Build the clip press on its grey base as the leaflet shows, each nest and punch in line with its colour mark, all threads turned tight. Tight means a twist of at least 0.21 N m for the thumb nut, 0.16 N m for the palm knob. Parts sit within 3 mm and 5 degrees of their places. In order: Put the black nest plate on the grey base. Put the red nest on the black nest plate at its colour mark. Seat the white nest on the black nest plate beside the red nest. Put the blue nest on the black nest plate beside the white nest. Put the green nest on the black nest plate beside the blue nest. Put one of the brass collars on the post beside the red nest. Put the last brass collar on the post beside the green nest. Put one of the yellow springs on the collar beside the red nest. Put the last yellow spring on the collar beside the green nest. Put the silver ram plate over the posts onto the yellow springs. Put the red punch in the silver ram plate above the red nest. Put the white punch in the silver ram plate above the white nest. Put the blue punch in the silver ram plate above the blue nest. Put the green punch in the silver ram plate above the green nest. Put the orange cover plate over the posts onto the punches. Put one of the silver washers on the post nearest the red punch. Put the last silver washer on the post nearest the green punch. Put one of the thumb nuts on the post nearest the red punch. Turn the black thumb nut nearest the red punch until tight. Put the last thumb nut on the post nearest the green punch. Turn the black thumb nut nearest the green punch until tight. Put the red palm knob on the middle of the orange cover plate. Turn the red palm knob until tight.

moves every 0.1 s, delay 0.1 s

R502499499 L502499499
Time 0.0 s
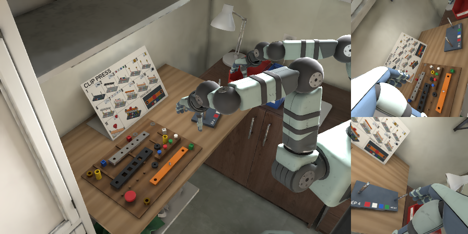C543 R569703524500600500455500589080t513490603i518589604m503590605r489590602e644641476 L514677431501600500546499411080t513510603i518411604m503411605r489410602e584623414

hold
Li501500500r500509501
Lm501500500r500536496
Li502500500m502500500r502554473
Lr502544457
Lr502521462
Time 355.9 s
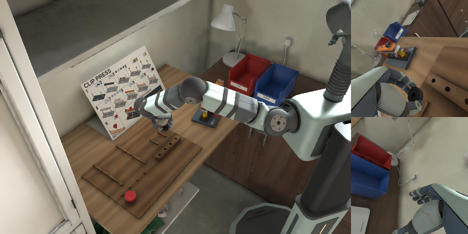C543 R692698571500600500471500596080t513490603i518589604m503590605r489590602e745661504 L492752500501600500426501432021t513477604i519443605m504444605r491464547e517662453

L538487541500483500500
L538488541500483500500
L538488541500483500500
L538488541500483500500
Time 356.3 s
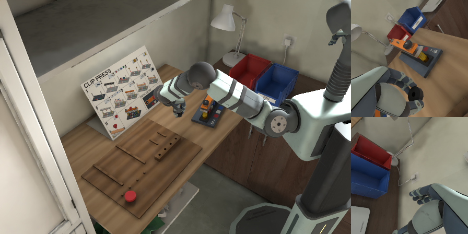C543 R692698571500600500471500596080t513490603i518589604m503590605r489590602e745661505 L506747516501600499443500418021t513477604i520443605m504444605r491464547e522654457

L538487542501483500500t501481493
L539487542501483500500
L538488541500483500500
L538488541500483500500
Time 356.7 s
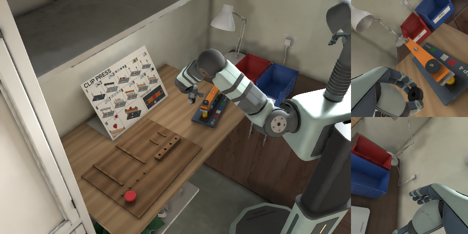C543 R692698571500600500471500596080t513490603i518589604m503590605r489590602e745661504 L524742536501600499468500405021t513477604i520443605m504444605r491464547e532645466

L538488541501483500500
L538488542501483500500
L538488541500483500500
L538488542500483500500
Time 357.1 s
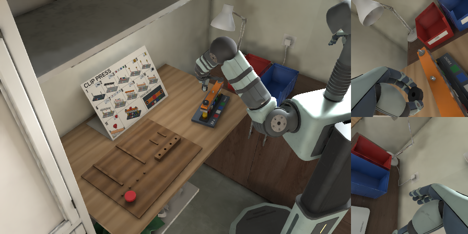C543 R692698571500600500471500596080t513490603i518589604m503590605r489590602e745661504 L540737554501600499493499400021t512477604i520443605m504444605r491464547e544640478

L537489540501483500500
L534492537501484500500
L529498531501487500500
L522503524501490500500
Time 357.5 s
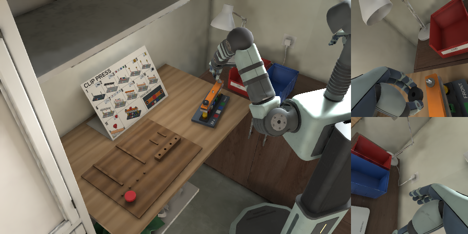C543 R692698571500600500471500596080t513490603i518589604m503590605r489590602e745661504 L554734570501600499515499401021t512477604i520443605m504444605r491464547e559640490

L514506516500493500500
L506507507
L502507502
L500504499501500500500
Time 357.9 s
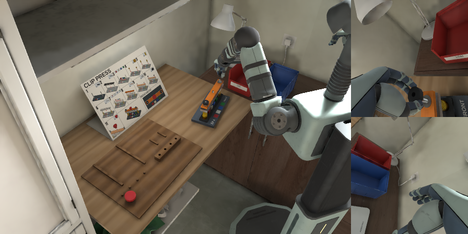C543 R692698571500600500471500596080t513490603i518589604m503590605r489590602e745661504 L558737575501600499521499402021t512477604i520443605m504444605r491464547e563643495

L499501498
hold
hold
hold
hold
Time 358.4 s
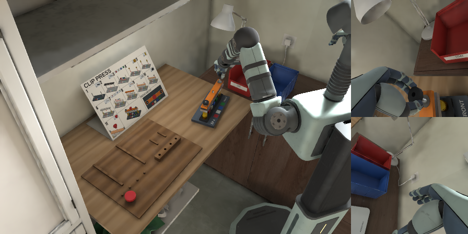C543 R692698571500600500471500596080t513490603i518589604m503590605r489590602e745661504 L558738574501600500521500402021t512477604i520443605m504444605r491464547e563643495

hold
L498500498
L498500497
L498500498
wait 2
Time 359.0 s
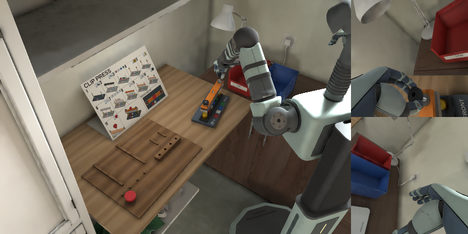C543 R692698571500600500471500596080t513490603i518589604m503590605r489590602e745661504 L558738574501600500521500402021t512477604i520443605m504444605r491464547e562643495

L499500498
L498501497503500499500
L497502497505500499500e490503498
L497502498
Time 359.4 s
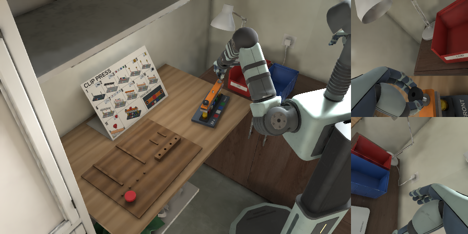C543 R692698571500600500471500596080t513490603i518589604m503590605r489590602e745661504 L558738574501600502521502402021t512477604i520443605m504444605r491464547e562644495

L499503498
L500504499
L500505499
L500504499
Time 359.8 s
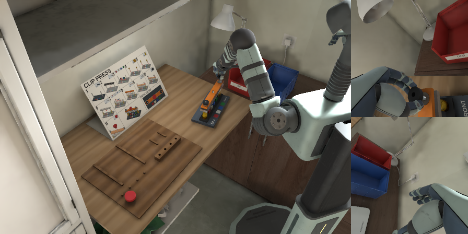C543 R692698571500600500471500596080t513490603i518589604m503590605r489590602e745661504 L557740574502600504521504402021t512477604i520443605m504444605r491464547e560645495

L500504499
L500505498
L499504498t501481494i498513496m501509496
hold
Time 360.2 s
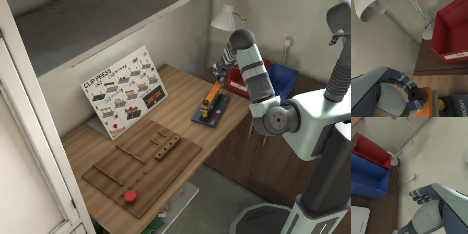C543 R692698571500600500471500596080t513490603i518589604m503590605r489590602e745661504 L557742574502600504521504402021t512477604i520443605m505444605r491464547e560646496

L499500499
hold
hold
Lt501486497i499508498m500506498
